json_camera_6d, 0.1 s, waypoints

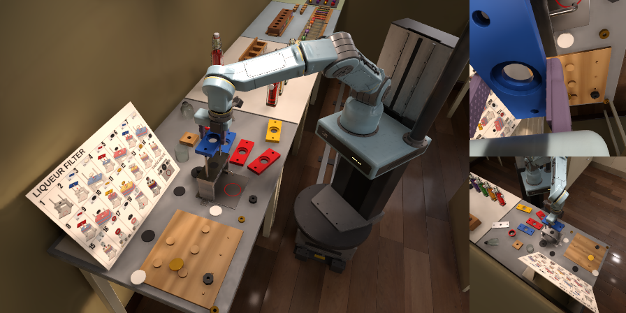R -41 -51 950, -2 72 69, 94 25 -24, 55. Base. Camera 1689, 1 -72 -69
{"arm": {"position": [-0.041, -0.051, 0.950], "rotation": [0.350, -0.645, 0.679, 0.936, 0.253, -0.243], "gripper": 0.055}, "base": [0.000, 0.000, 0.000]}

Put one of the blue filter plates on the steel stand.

{"arm": {"position": [-0.041, -0.047, 0.954], "rotation": [0.358, -0.651, 0.669, 0.934, 0.256, -0.250], "gripper": 0.046}, "base": [0.000, 0.000, 0.000]}
